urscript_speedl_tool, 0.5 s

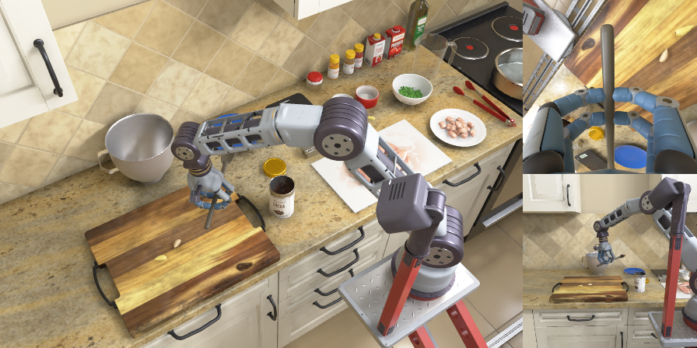R -148 1142 875, 17 99 0, -97 17 19, 5, tips 18 -11 128, 18 10 129, -18 10 128, -18 -11 128. Base. Camera 1339, -1 76 65, 100 2 0

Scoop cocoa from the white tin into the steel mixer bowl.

speedl(in_tool([-0.047, 0.049, -0.019, -0.02, -0.10, -0.68]), a=5)
rq_move(255)
set_thumb([0.000, 0.000, 0.000])
set_index([0.000, 0.000, 0.000])
set_middle([0.000, 0.000, 0.000])
set_ring([0.000, 0.000, 0.000])
set_base([0.000, 0.000, 0.000])
